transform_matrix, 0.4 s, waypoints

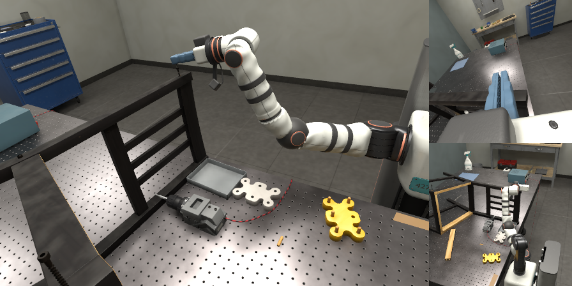R 257 -704 378, 14 -97 -21, -99 -13 -5, 3. Camera 876 -182 627, -68 -47 -56, -51 86 -10
matrix: -0.017 -0.990 0.140 0.257 -0.219 -0.133 -0.967 -0.704 0.975 -0.047 -0.215 0.378; gripper: 0.003

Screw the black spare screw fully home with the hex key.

matrix: -0.001 -0.662 0.749 0.254 -0.183 -0.737 -0.651 -0.706 0.983 -0.137 -0.120 0.381; gripper: 0.000
